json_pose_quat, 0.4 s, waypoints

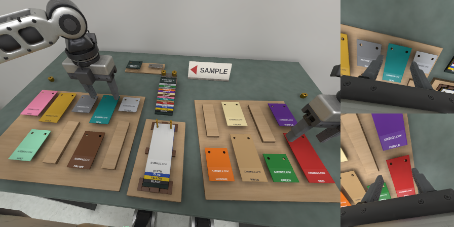R 330 -307 56, 0 1 -100, 8 -100 -1, 66. L 421 246 53, 0 0 -100, 1 -100 0, 63. Base. Head 6 52. Camera 115 8 374, 62 7 -78, 11 -99 0
{"right": {"position": [0.330, -0.307, 0.056], "rotation": [0.003, -0.999, -0.042, -0.001], "gripper": 0.066}, "left": {"position": [0.421, 0.246, 0.053], "rotation": [0.002, 1.000, 0.006, 0.001], "gripper": 0.063}, "base": [0.000, 0.000, 0.000], "head": [0.108, 0.901]}

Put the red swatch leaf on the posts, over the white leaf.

{"right": {"position": [0.331, -0.315, 0.052], "rotation": [0.000, -0.999, -0.043, -0.002]}, "left": {"position": [0.421, 0.247, 0.052]}}
